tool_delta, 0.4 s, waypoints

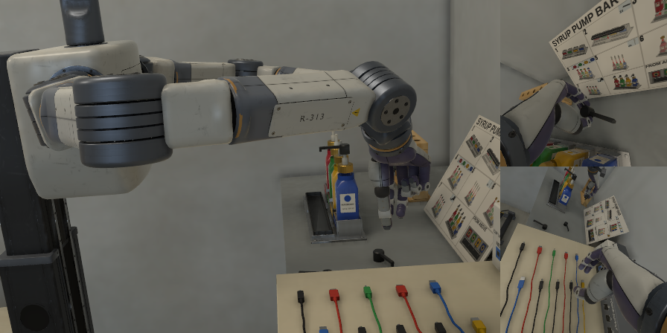R 186 313 824, 0 100 -1, 45 1 89, 35, tips 14 21 124, 24 72 125, 6 72 125, -10 40 66, -22 39 60. L 335 396 1411, 0 100 0, -92 0 -40, 18, tips 15 -29 124, 24 -62 125, 6 -62 126, -10 -42 56, -22 -42 51. Base. Camera 587, -2 26 97, 100 9 0

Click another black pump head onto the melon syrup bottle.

R500500500500500500501t500499500m500500500r500500500l501500499 L416479467501500551485t502481494i498510497m500511496r500500500l500500500 B500500500
